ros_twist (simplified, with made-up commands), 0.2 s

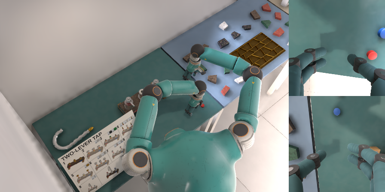R 540 -218 152, 1 0 -100, -46 89 -1, 39, tips 0 -28 146, 12 27 147, -12 28 147. L 377 -186 55, -1 0 -100, 51 -86 0, 38, tips 0 28 146, 12 -27 147, -12 -27 147. Base. Camera -348 316 1545, 51 -14 -85, -26 -97 1

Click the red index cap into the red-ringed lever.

right_twist: {linear: {x: 0.000, y: 0.000, z: 0.000}, angular: {x: 0.00, y: 0.00, z: 0.00}}
right_gripper: {position: 0.039}
right_thumb: {thumb_x: 0.000, thumb_y: 0.000, thumb_z: 0.000}
right_index: {index_x: 0.000, index_y: 0.000, index_z: 0.000}
right_middle: {middle_x: 0.000, middle_y: 0.000, middle_z: 0.000}
left_twist: {linear: {x: 0.000, y: 0.000, z: 0.000}, angular: {x: 0.00, y: 0.00, z: 0.00}}
left_gripper: {position: 0.038}
left_thumb: {thumb_x: 0.000, thumb_y: 0.000, thumb_z: 0.000}
left_index: {index_x: 0.000, index_y: 0.000, index_z: 0.000}
left_middle: {middle_x: 0.000, middle_y: 0.000, middle_z: 0.000}
cmd_vel: {linear: {x: 0.011, y: -0.028}, angular: {z: 0.00}}
